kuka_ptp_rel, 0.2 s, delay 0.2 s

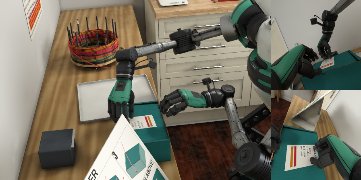R joints 75 25 -60 80 82 -67 -17, 576 10 110, -9 9 -99, 44 90 4, 29, tips 16 26 124, 20 69 125, 4 69 125, -13 70 121, -28 73 109. L joints 51 26 -90 126 -53 -105 90, 444 11 128, 82 5 -57, -55 -21 -81, 31, tips 15 -24 125, 21 -70 126, 4 -70 125, -12 -70 121, -28 -72 109. Torso joints 205. Base. Camera 607 1091 856, -5 -86 -51, -99 9 -6

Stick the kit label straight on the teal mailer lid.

R: PTP_REL {A1 -1.55, A2 1.29, A3 -0.54, A4 2.65, A5 -1.02, A6 1.11, A7 1.19}
R: GRIP(30.8)
R: SET_thumb({thumb_x -0.5, thumb_y -0.9, thumb_z -0.5})
L: PTP_REL {A1 -4.53, A2 4.41, A3 -0.60, A4 3.79, A5 -4.29, A6 3.86, A7 -0.41}
L: GRIP(31.3)
